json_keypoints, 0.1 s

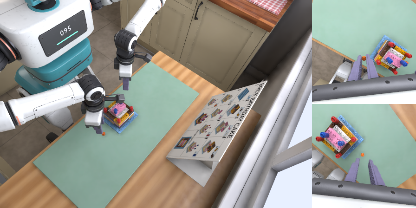R 407 -138 97, 0 0 -100, 56 -83 0, 30. L 359 82 102, 0 0 -100, 59 -81 0, 15. Base. Camera 723 -365 866, -22 50 -84, 82 56 12
{"right": {"points": [406.7, -137.9, 217.0, 392.6, -116.9, 97.0, 420.9, -158.5, 96.9]}, "left": {"points": [359.9, 81.2, 221.6, 369.8, 67.5, 101.5, 349.2, 95.5, 101.7]}, "base": [0.0, 0.0, 0.000]}

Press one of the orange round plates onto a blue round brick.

{"right": {"points": [406.7, -172.9, 192.0, 393.7, -151.2, 72.0, 419.8, -194.2, 71.9]}, "left": {"points": [375.9, 46.8, 245.6, 381.9, 38.1, 125.6, 369.1, 54.0, 125.6]}, "base": [-0.1, 0.0, 0.000]}
